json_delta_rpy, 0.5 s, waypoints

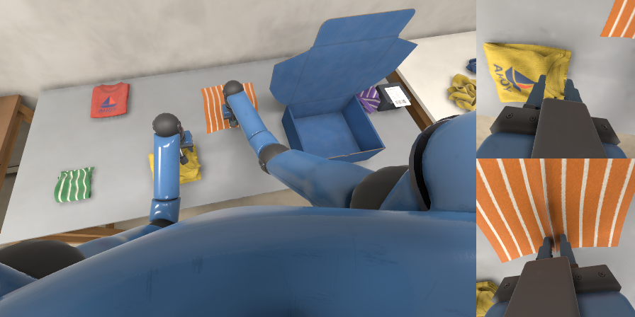R 613 -99 814, 6 0 -100, -3 -100 0, 19. L 472 131 891, 14 0 -99, 0 -100 0, 40. Base. Camera 87 -12 1594, 39 -8 -92, -20 -98 0

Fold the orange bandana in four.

{"right": {"position": {"x": -0.8, "y": -0.4, "z": -3.3}, "rotation": {"roll": 0.1, "pitch": 0.5, "yaw": 0.0}, "grip": 0.14}, "left": {"position": {"x": 0.7, "y": -0.1, "z": -0.4}}, "base": {"forward": 0.0, "left": -0.1, "turn_left": 0.0}}
